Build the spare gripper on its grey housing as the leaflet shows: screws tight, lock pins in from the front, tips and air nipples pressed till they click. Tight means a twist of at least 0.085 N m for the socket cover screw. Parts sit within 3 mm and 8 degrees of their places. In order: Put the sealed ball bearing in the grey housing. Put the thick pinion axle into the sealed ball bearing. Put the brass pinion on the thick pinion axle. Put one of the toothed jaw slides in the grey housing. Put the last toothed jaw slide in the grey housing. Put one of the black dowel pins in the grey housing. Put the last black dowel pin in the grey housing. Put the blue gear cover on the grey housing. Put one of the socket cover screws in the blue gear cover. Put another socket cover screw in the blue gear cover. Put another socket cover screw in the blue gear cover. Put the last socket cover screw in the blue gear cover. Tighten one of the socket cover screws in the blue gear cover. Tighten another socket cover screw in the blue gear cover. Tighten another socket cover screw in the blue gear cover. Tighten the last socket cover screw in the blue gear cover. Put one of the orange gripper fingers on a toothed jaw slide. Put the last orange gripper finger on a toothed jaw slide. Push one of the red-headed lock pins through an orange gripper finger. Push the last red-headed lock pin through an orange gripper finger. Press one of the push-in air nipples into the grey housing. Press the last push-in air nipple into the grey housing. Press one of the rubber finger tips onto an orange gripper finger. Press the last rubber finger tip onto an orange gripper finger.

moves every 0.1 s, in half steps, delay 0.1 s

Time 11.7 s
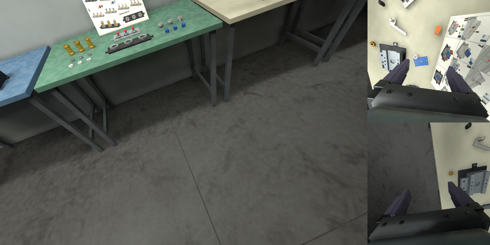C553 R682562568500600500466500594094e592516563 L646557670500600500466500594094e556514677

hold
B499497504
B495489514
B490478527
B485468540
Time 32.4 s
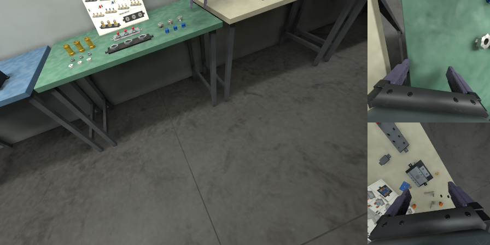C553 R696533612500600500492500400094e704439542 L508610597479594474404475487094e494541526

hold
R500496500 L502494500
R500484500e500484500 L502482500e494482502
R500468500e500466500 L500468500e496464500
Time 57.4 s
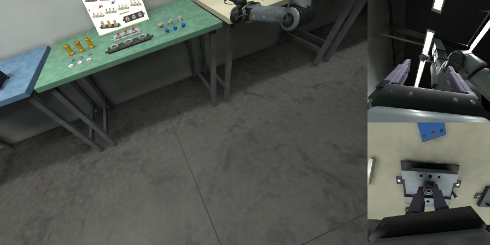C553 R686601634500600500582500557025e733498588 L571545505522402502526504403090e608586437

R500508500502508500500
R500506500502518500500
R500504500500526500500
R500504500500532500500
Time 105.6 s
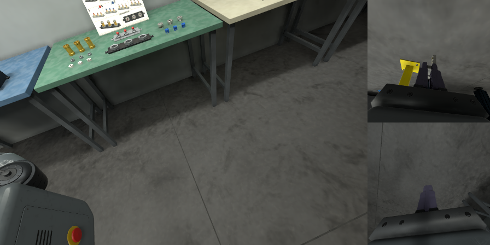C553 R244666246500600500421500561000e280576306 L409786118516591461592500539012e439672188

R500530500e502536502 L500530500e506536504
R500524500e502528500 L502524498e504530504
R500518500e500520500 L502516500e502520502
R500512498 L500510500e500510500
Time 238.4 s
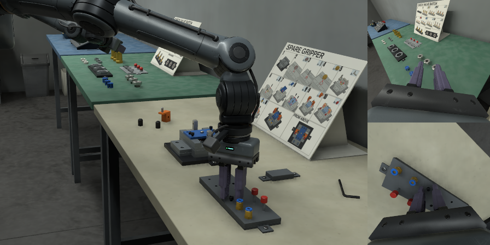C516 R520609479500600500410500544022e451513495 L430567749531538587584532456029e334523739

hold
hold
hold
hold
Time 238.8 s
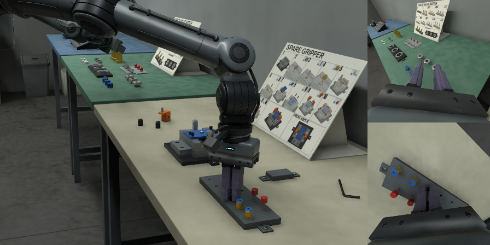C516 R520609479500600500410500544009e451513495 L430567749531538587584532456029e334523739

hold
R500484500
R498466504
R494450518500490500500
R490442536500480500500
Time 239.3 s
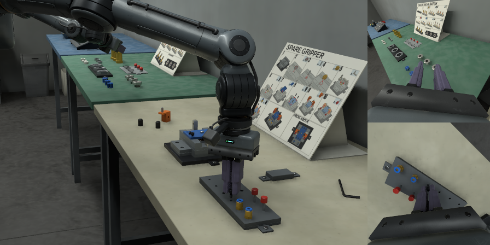C516 R519604479501600500410501543009e450511494 L430567749531538587584532456029e334523739

R485440560500470502500
R479446580500460502500
R475458592500456502500e486466484
R473468594500454502500e492474492
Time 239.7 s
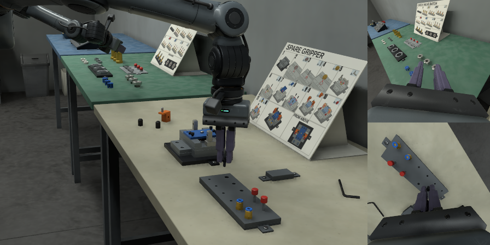C516 R516592494500600499402501519009e446502487 L430567749531538587584532456029e334523739

R473476598500454502500e498480500
R473482600502456502500e504482508
R473488600502456502500
R473492602500456500500
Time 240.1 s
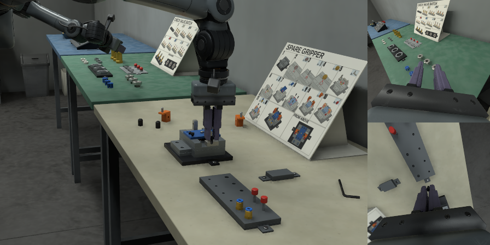C516 R510587515500600499401500485009e445497487 L430567749531538587584532456029e334523739

R473498602500456500500
R473502600500456502500
R473506600500456502500e524488542
R475508600500458500500
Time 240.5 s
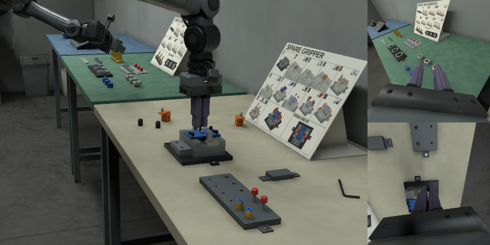C516 R504587538500600499412499452009e449496493 L430567749531538587584532456029e334523739

R477514590500462500500
R479520580500466500500
R483522566502474500500
R487522550502482500500
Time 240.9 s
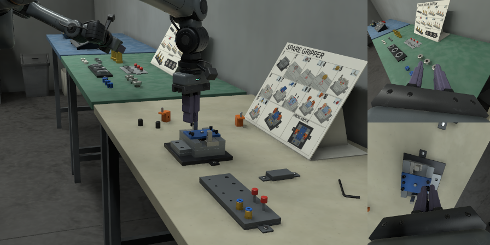C516 R499590557500600498429499430009e455495503 L430567749531538587584532456029e334523739

R490520532
R494516518500498500500
R498510508
R500504504
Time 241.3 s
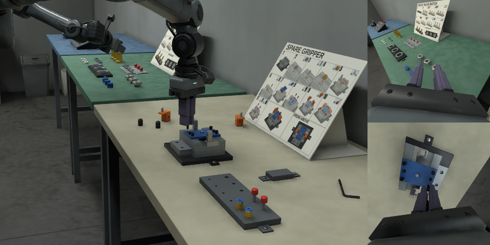C516 R497594563500600499433499426009e457497508 L430567749531538587584532456029e334523739

hold
hold
hold
R500504498
R500508498
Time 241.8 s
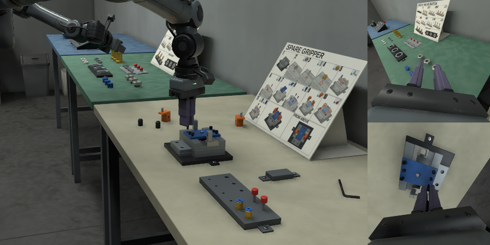C516 R497594564500600499433499426009e457497509 L430567749531538587584532456029e334523739

R500510500500508500500
R500508502500516500500
R500506502500522500500
R502506500500524500500e502500506
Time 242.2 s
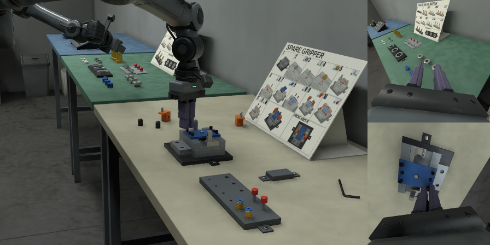C516 R497596564500600499427499432009e458498509 L430567749531538587584532456029e334523739

R502508500500520500500
R500508500500516500500
R500506500500512500500
R500504500
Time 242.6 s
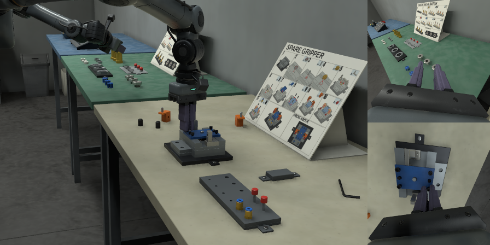C516 R497598564500600499418499443009e458499510 L430567749531538587584532456029e334523739

R500504500
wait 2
R500504500500500500510
R500504500500500500507
hold
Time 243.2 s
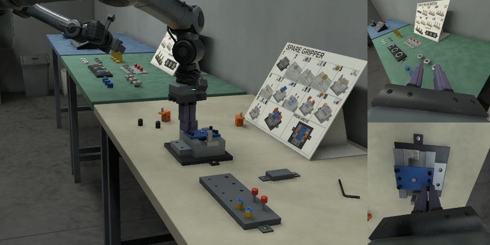C516 R497598564500600499417499444009e458499510 L430567749531538587584532456029e334523739

hold
R500496500
R500490500
R500488500
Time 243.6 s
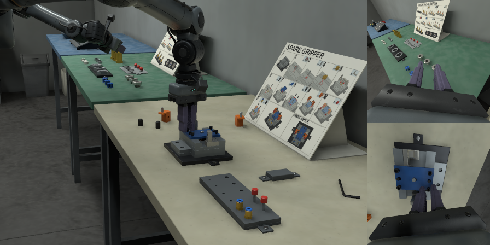C516 R497598564500600499417499444016e458500510 L430567749531538587584532456029e334523739

R500490500
R500494500
hold
R500498500
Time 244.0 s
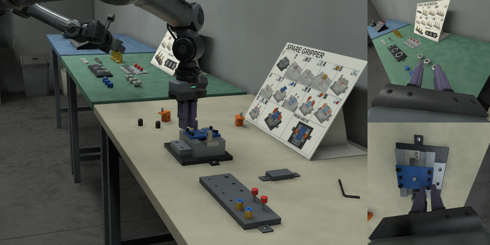C516 R497596564500600499417499444016e458499509 L430567749531538587584532456029e334523739

hold
hold
hold
R500498500500486500484
R500498500500466500500
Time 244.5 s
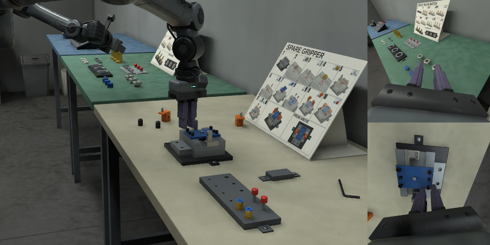C516 R497596564500600499417499444016e458498509 L430567749531538587584532456029e334523739

R502496500500444500500
R502496500500424500500
R500496500500410500500e498478502
R500498500500402500500
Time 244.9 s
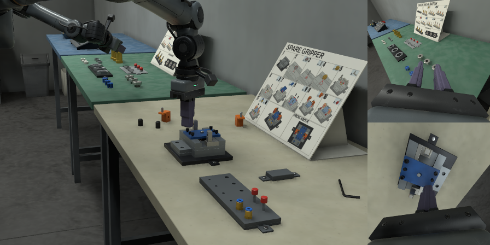C516 R497595564500600499446499416000e458497510 L430567749531538587584532456029e334523739

R500498500500398500500
R500498498500398500500
R500498498500398500500
R502498498500398500500e498494498
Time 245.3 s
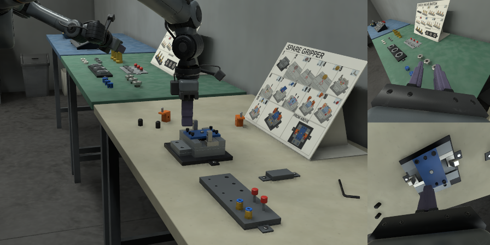C516 R497595563501600499519499402000e457493511 L430567749531538587584532456029e334523739

R502498500500398500500
R500500500500398502500e500504496
R500500500500398502500
R500500498500398500500e500504498
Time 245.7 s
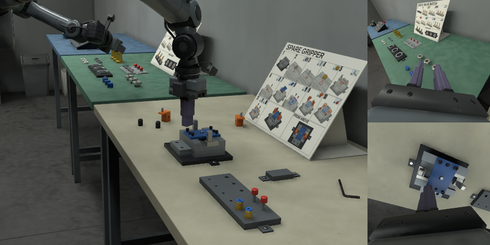C516 R497594563501600500582499443000e457492510 L430567749531538587584532456029e334523739

R500498500500398500500
R500500498500398500500e500502500
R502500500500402500500
R500502498500408500500
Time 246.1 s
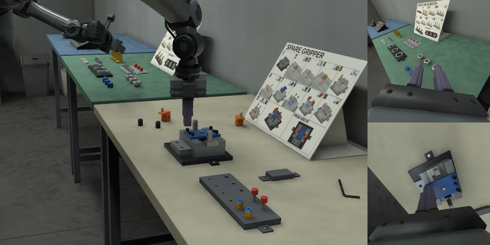C516 R497594563501600500599499517000e457492510 L430567749531538587584532456029e334523739

R500502500500422500500
R500502500500438500500
R500502500500456500500
R500502500500472500500
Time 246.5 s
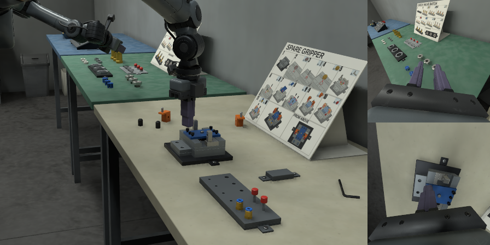C516 R497595563500600500572500569000e457490511 L430567749531538587584532456029e334523739

R500502500
R500502500500498500500
hold
R500500500
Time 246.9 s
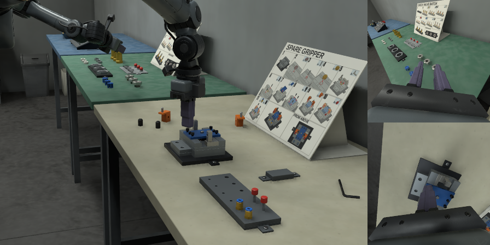C516 R497595563500600500563500578000e457489512 L430567749531538587584532456029e334523739

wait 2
R500502500
R500506500
R500512500
R498516500500506500500
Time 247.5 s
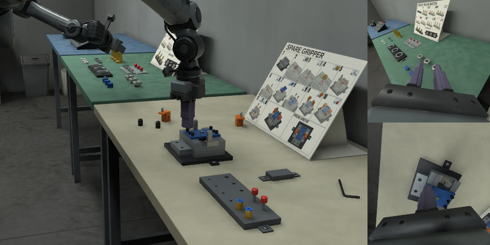C516 R497596563500600500563500578000e457490512 L430567749531538587584532456029e334523739

R498512500500544500500
R498512500500586500500
R498512500500606500500
R498512500500608502500
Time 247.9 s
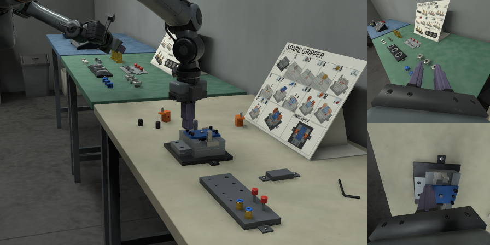C516 R497597563501600500589499545000e457492511 L430567749531538587584532456029e334523739

R498512500500608500500
R498512500500610500500
R498512500500610500500
R498510502500608500500
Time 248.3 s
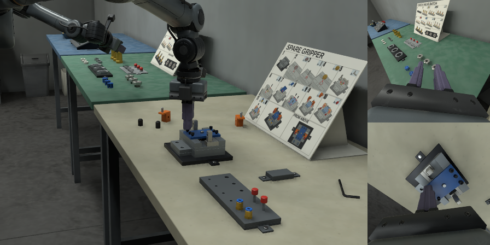C516 R498597563500600500594500465000e458497509 L430567749531538587584532456029e334523739

R498510502500608500500e500518494
R498510502502610500500e498516492
R498510502500610500500e500518494
R498510502500608500500e500508498
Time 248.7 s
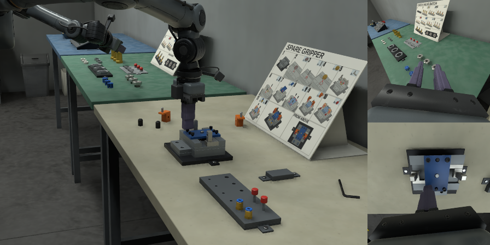C516 R498597563500600500538500408000e457501508 L430567749531538587584532456029e334523739

R498510502500608500500e500502498
R498510502500608500500e500506498
R498510502500608500500e502500504
R498510502500608500500e500504498
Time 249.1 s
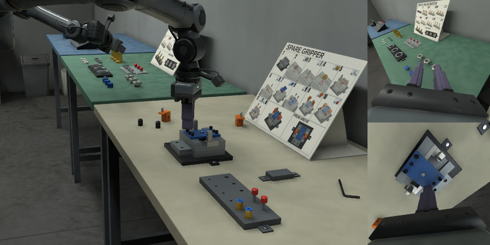C516 R497597563500600500460500409000e457502507 L430567749531538587584532456029e334524739

R498510502500610500500e500504500 Le500500500
R498510502500610500500e500504500
R498510502500608500500e500508500 Le500496500
R498510502500608500500e500504500
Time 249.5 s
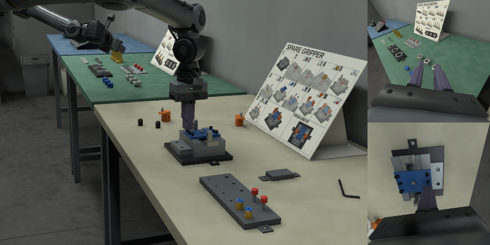C516 R497597563500600500406500467000e457501508 L430567749531538587584532456029e334523739

R498510502500610500500e502500502 Le502494500
R498510502500608500500e500506500
R500510502500608500500e502502502 Le500496500
R500510502500608500500e502506498
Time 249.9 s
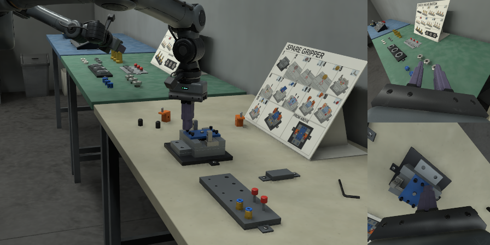C516 R497597563500600500411500546000e457502507 L430567749531538587584531456029e334523739

R500510502500608500500e500502500
R500510502500610500500e500502502 Le500504500
R500510502500610498500e500510496
R500510502500602498500e500514496
